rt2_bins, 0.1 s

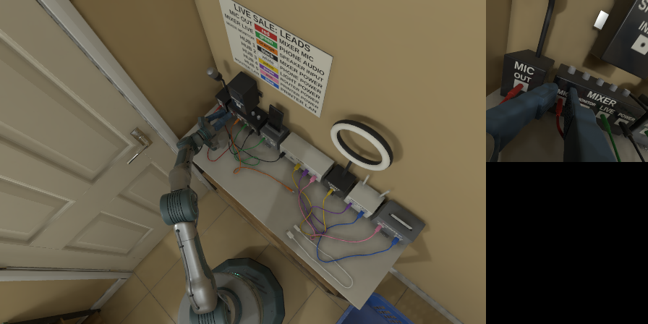R 791 341 916, 94 -30 -16, -28 -95 11, 16. Base. Camera 273 -178 2046, 27 28 -92, 45 -88 -14

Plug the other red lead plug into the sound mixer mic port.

0 123 118 135 131 128 120 209 128 128 128
